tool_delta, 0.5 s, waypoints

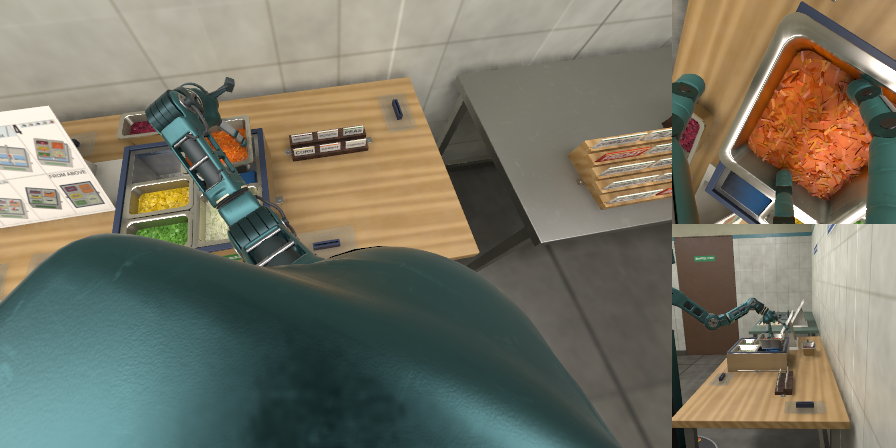R -309 582 517, -5 95 31, 17 32 -93, 135, tips 0 -84 152, 62 36 157, -63 36 157. Base. Camera 782, 0 91 41, 100 0 0

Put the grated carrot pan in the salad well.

R503508518500499501512t500499500i544526469m456525469 B500500500
